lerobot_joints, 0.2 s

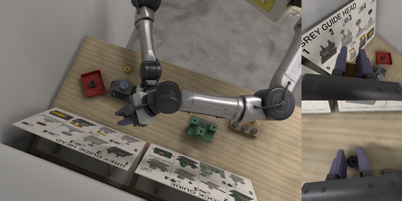R joints 43 19 -63 82 -152 42 23, 620 -8 24, 61 46 -64, 60 -80 0, 25. L joints 80 19 -71 73 -126 49 27, 750 25 321, 72 -42 -56, -51 -86 0, 22. Torso joints 485. Camera 859 267 1237, -22 -23 -95, -71 71 0
{"right_j1.pos": 42.8, "right_j2.pos": 19.2, "right_j3.pos": -62.9, "right_j4.pos": 82.4, "right_j5.pos": -151.6, "right_j6.pos": 42.4, "right_j7.pos": 22.7, "right_grip.pos": 26, "left_j1.pos": 80.1, "left_j2.pos": 18.9, "left_j3.pos": -71.5, "left_j4.pos": 72.7, "left_j5.pos": -126.2, "left_j6.pos": 49.3, "left_j7.pos": 27.0, "left_grip.pos": 23, "t1.pos": 485.0}

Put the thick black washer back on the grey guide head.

{"right_j1.pos": 43.4, "right_j2.pos": 19.6, "right_j3.pos": -62.5, "right_j4.pos": 84.0, "right_j5.pos": -151.2, "right_j6.pos": 44.0, "right_j7.pos": 22.9, "right_grip.pos": 0, "left_j1.pos": 80.1, "left_j2.pos": 18.9, "left_j3.pos": -71.5, "left_j4.pos": 72.7, "left_j5.pos": -126.2, "left_j6.pos": 49.3, "left_j7.pos": 27.0, "left_grip.pos": 0, "t1.pos": 485.0}
